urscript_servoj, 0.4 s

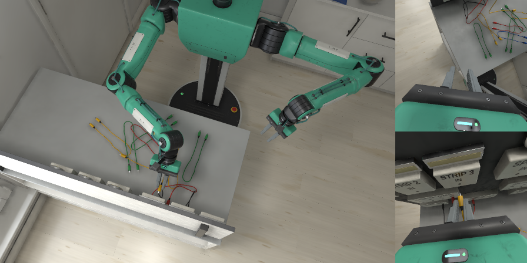R joints 76 10 -67 74 37 -83 55, 798 -6 281, 64 0 -77, 1 -100 0, 12. L joints 122 82 -112 127 101 -72 10, 475 343 323, 27 -29 -92, -57 -82 9, 31. Torso joints 722. Base. Camera 1031 149 1468, -39 -7 -92, -30 95 6
servoj([1.3230, 0.1816, -1.1653, 1.2968, 0.6468, -1.4438, 0.9679]) # right
rq_move(228) # right
servoj([2.1366, 1.4351, -1.9474, 2.2103, 1.7593, -1.2619, 0.1762]) # left
rq_move(184) # left
set_torso([0.722])
set_base([0.000, 0.000, 0.0000])

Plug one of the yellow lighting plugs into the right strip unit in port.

servoj([1.3430, 0.1623, -1.1531, 1.2259, 0.6576, -1.4184, 0.9262]) # right
rq_move(255) # right
set_base([0.000, 0.000, -0.0001])
